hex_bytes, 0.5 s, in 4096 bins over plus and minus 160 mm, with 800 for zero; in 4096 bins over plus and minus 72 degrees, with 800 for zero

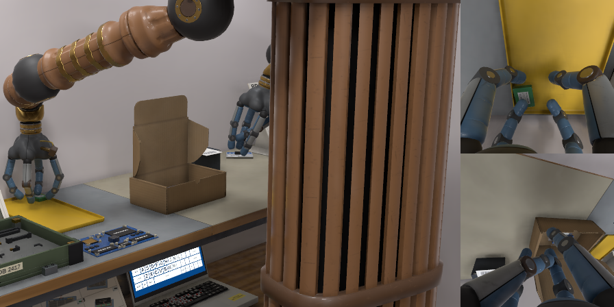R 49 447 2040, -35 94 -2, -91 -34 -22, 0, tips 0 27 160, 32 6 190, -1 36 190, -32 3 190. L -558 580 1950, 0 100 0, 3 0 -100, 60, tips 0 40 179, 40 0 179, 0 -39 178, -40 0 179. Base. Camera 1412, 0 23 97, 100 -1 0

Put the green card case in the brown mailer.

8017FC7FE800800800FFF8008008008008008008008008008008008007DD93B80D8017FE7FAAF8800800800800800800800800800800800800800800800
